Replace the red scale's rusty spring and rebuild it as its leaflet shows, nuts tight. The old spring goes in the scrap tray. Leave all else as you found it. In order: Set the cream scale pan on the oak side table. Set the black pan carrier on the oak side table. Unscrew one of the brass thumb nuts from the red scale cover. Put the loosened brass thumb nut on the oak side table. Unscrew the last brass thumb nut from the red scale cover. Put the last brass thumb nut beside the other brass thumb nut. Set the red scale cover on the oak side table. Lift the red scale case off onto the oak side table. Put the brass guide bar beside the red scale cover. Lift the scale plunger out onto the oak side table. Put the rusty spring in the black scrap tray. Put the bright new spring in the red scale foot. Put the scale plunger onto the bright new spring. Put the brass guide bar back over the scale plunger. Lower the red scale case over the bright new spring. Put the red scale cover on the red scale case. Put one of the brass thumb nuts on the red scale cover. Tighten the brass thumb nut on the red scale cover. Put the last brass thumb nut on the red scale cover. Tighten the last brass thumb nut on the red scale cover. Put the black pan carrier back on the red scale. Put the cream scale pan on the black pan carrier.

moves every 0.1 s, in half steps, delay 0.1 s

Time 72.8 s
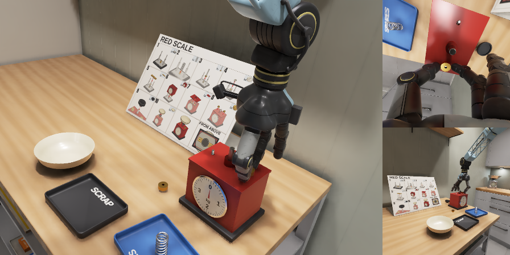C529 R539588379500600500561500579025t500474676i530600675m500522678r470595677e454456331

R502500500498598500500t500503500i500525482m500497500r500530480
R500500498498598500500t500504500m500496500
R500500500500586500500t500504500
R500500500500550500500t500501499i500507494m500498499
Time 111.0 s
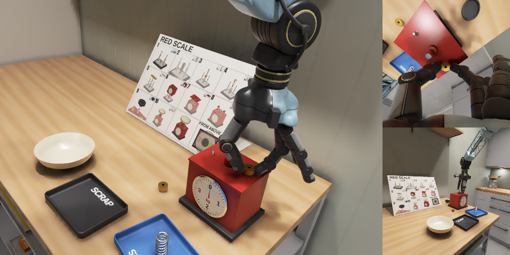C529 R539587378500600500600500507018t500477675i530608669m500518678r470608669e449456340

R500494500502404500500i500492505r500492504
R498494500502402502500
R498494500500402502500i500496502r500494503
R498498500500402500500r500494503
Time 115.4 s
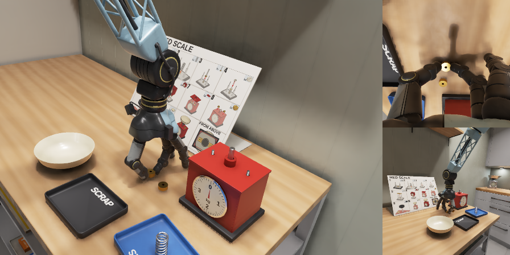C529 R486621412500600498572501569018t500477675i530594676m500518677r470595676e438460361

hold
Rt500505498m500492497
Rt500499500m500499500
Rm500501500
hold
Rt500499500m500501500
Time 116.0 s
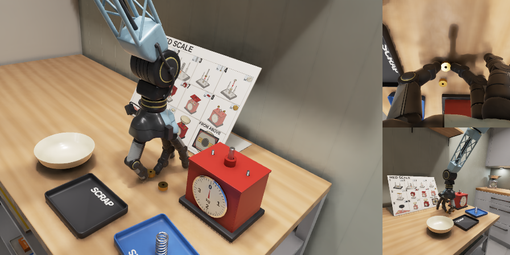C529 R486621412501600499572501569021t500476676i530594676m500520678r470595676e438460361

hold
Rt500495500i500502499m500505500r500502499
R500492500t500498500i500509496m500503500r500508496
R500468500t500495500i500512494m500505500r500512494
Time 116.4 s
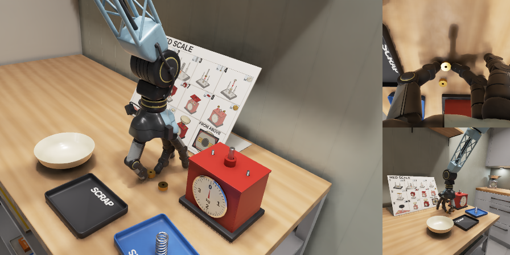C529 R486621412501600499572501569024t500474676i530594676m500522678r470595676e438460361

R504438498t500497500i500517490m500504500r500517490
R519416488i500516490r500516490
R536408478i500516489r500515489e491458447
R549408471500498500500i500512491m500501500r500512491
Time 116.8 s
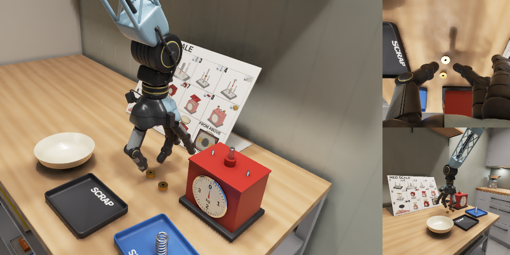C529 R487610412501600499572500569033t500470676i530611667m500527678r470612667e434454356

R555410470i500508493r500508493
R553416470
R551428471500500502500r500502498
R553446468
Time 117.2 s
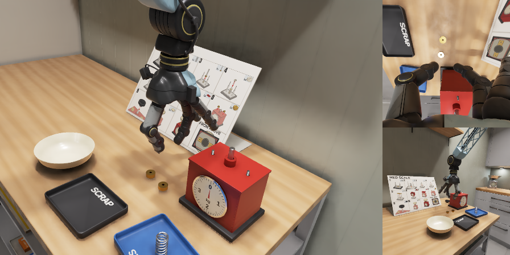C529 R498591406501600499571500570034t500470676i530623658m500528678r470623658e433447345

R561460466
R572468460500498500500
R584466453i500501500
R589464449500498500500
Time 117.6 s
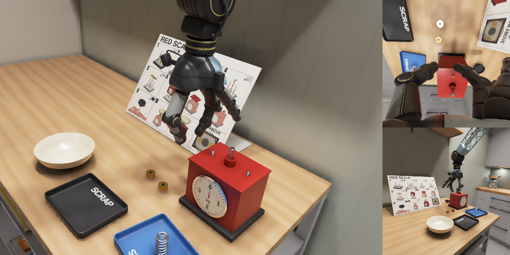C529 R510582399501600500571500571034t500470676i530624657m500528678r470624657e436446340

R585468451500498502500
R568480461
R549496471
R525516487
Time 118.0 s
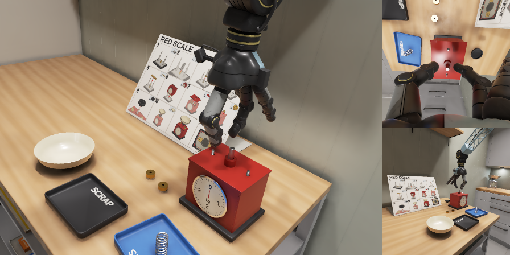C529 R527576389499600500570501571034t500470676i530625657m500528678r470624657e443449335

R506532495
R500526500
hold
hold
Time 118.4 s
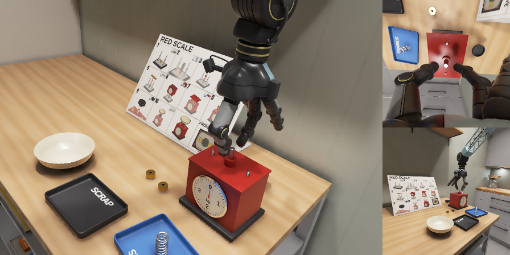C529 R530580387499600500570501571034t500470676i530625657m500528678r470624657e446451335

hold
R500522500
R500540500t500501500m500498500
R500544500t500505500m500495500
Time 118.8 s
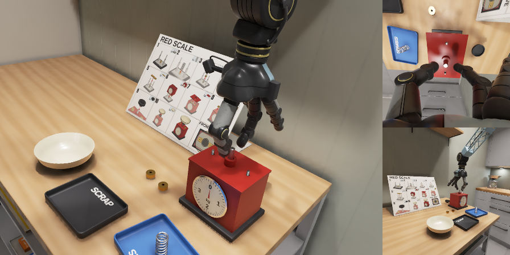C529 R530581387500600500570500571034t500470676i530625657m500528678r470624657e446452335

R500530500t500508500m500491500
R498514500t500511500m500489500
Rt500502500i500499501m500496499r500499501
R500500500t500505498i500496504m500491496r500495504
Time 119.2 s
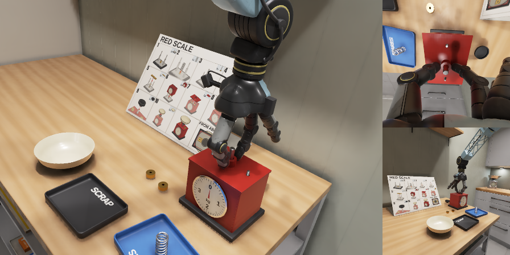C529 R530588387500600500570501571023t500475676i530625657m500521678r470624657e449454337

Rt500510495i500493506m500483492r500493506
Rt500513494i500492506m500479491r500492506
Rt500514495i500490508m500479492r500492506
Ri500493505r500492506
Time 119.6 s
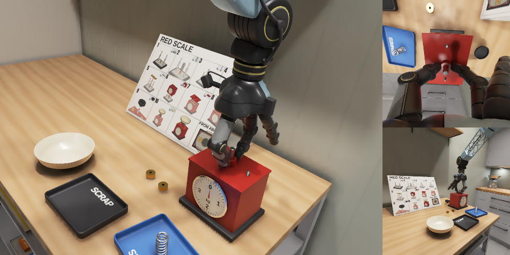C529 R530588387500600500570500571021t500476675i530617664m500520677r470618662e449454337

Ri500496503r500492505
Rr500492505
R500496500r500492505
Ri500500499r500492505
